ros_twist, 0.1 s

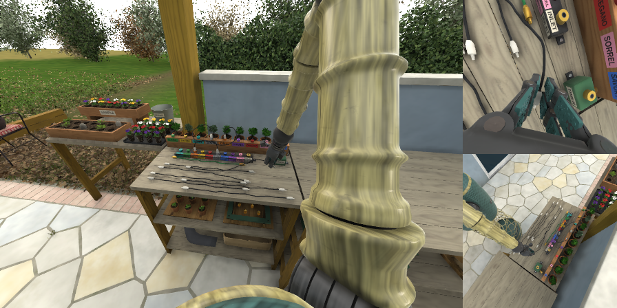R 544 -624 84, 30 -16 -94, 14 -97 20, 12. Base. Head -36 35. Camera 122 -53 616, 66 -48 -57, -59 -81 0

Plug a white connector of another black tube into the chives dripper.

twist: {linear: {x: 0.076, y: 0.038, z: 0.040}, angular: {x: -0.22, y: -0.32, z: -0.62}}
gripper: {position: 0.007}
cmd_vel: {linear: {x: 0.000, y: 0.000}, angular: {z: 0.00}}
head: {pan: 0.00, tilt: 0.00}
